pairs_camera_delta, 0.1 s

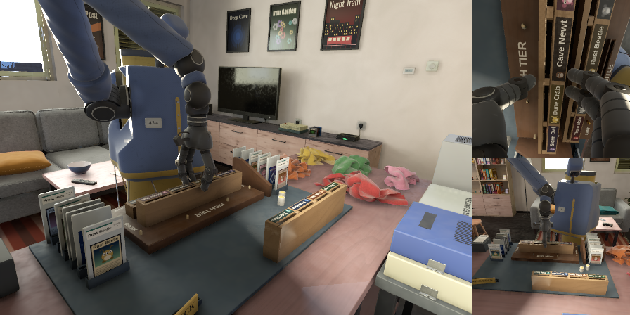R -124 74 879, -5 96 28, -74 -22 63, 49, tips 0 -36 176, 15 35 178, -15 35 178. Base. Camera 436, 4 -96 -28

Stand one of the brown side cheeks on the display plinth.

position x=+5 y=-38 z=-8 rotation rx=+0.1 ry=-1.9 rz=-0.6 grip=-17 thumb thumb_x=+0 thumb_y=+8 thumb_z=-2 index index_x=+0 index_y=-6 index_z=-1 middle middle_x=+0 middle_y=-6 middle_z=-1 | base forward=+0 left=+0 turn_left=+0.0
